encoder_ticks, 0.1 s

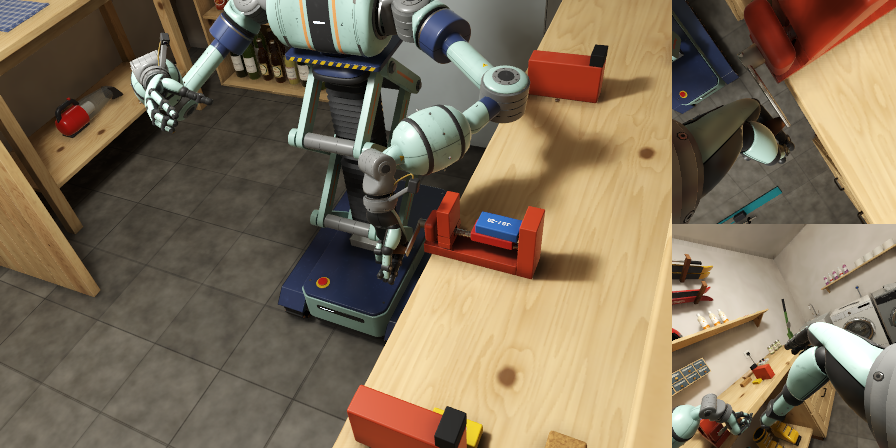R joints 46 32 -19 116 -110 52 -121, 559 -65 1119, 4 95 -31, 95 6 32, 96, tips 15 -12 123, 21 106 124, 4 106 125, -13 107 122. L joints 78 57 -79 94 63 -79 -140, 647 392 863, 85 13 -52, 53 -9 84, 0, tips 14 -49 121, 23 -51 126, 5 -37 119, -11 -43 55. Torso joints 307. Camera 1327 793 1794, -58 -42 -70, -45 88 -16
2571,2412,1827,3367,795,2640,675,96,15,-12,123,21,106,124,4,106,125,-13,107,122,2931,2699,1149,3113,2763,1153,453,0,14,-49,121,23,-51,126,5,-37,119,-11,-43,55,307

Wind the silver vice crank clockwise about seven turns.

2571,2412,1828,3368,795,2640,675,96,15,-12,123,21,106,124,4,106,125,-13,107,122,2876,2763,1136,3227,2710,1190,529,0,14,-43,122,24,-48,125,4,-46,125,-11,-43,56,307
